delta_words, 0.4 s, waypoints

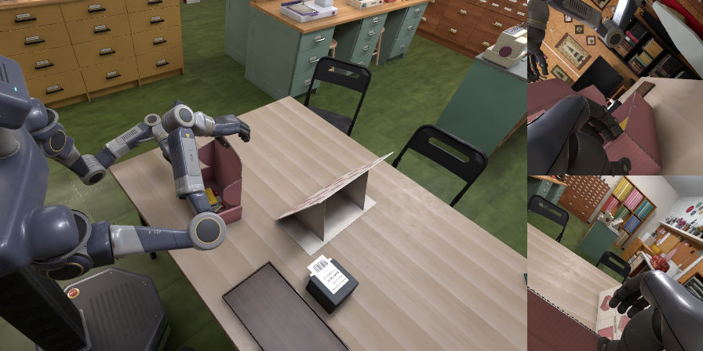R -22 663 800, 32 92 22, 77 -39 51, 40, tips 15 19 125, 21 74 125, 4 75 125, -12 75 121, -27 77 109. L -231 915 878, 48 75 -46, -38 65 66, 30, tips 15 -24 124, 21 -69 125, 4 -70 125, -12 -70 122, -28 -72 109. Base. Camera 992, 8 71 70, 99 -11 0

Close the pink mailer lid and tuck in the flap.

R left 11 down 29 near 5 tipnear 1 tipleft 2 close 10t500505500i500496500m500495500r500494500l500493500 L down 5 tipaway 1 tipleft 1 close 15t500500500i500504499m500507499r500501500l500500500 B500500500
